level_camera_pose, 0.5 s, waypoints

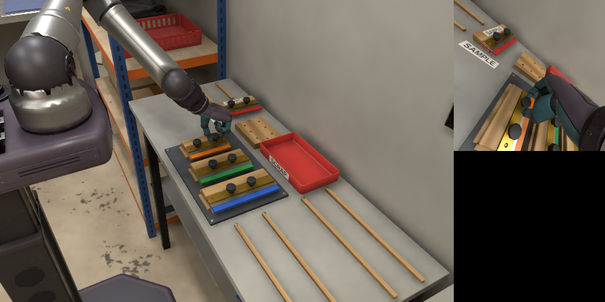R -32 648 918, 0 100 0, 89 0 46, 11, tips 14 27 124, 16 62 125, 7 45 69, -10 42 62, -21 41 56. Base. Camera 1552, 0 61 79, 100 0 0
R492662480500600500589500546011t500500500i500500500m500500500r500500500l500500500 B500500500

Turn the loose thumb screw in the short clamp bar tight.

R492662480500600500589500546015t489499500i512502500
